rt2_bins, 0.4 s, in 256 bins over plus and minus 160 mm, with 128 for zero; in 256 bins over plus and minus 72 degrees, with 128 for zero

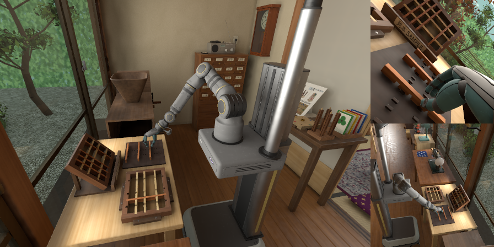R 429 -243 48, 13 0 -99, 99 -2 13, 14, tips 13 26 105, 17 53 106, 4 53 105. Base. Camera 424 675 649, -20 -87 -45, -98 21 2

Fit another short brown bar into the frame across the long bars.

0 128 130 125 128 128 128 211 128 128 128 128 128 128 128 128 128 128 128 128
